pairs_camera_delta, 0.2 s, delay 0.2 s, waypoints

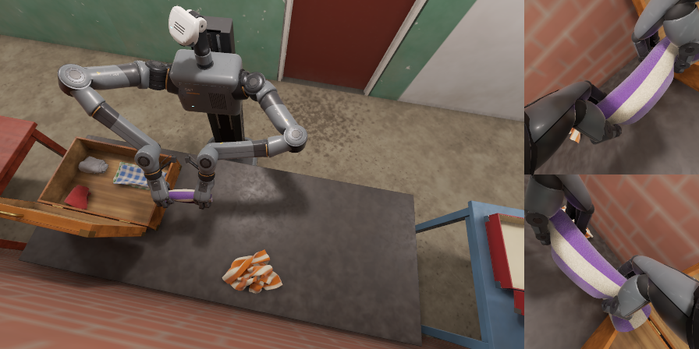R -404 102 1073, -2 39 92, 21 90 -38, 19, tips 17 28 123, 25 63 125, 6 63 124, -14 58 121. L -254 105 1073, -3 39 92, 23 -89 38, 18, tips 17 -29 124, 25 -63 125, 6 -64 124, -14 -58 121. Base. Camera 1999, 3 -39 -92

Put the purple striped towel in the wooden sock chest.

R: position x=-1 y=+0 z=+0 grip=-2 thumb thumb_x=-1 thumb_y=+2 thumb_z=-1 index index_x=+0 index_y=+0 index_z=-1 middle middle_x=+0 middle_y=+0 middle_z=+0 ring ring_x=+0 ring_y=-1 ring_z=+0 | L: position x=-1 y=+0 z=+1 grip=-3 thumb thumb_x=+0 thumb_y=-2 thumb_z=-1 index index_x=+0 index_y=+1 index_z=+0 middle middle_x=+0 middle_y=+0 middle_z=+0 ring ring_x=+0 ring_y=+0 ring_z=-1 | base forward=+0 left=+0 turn_left=-5.7
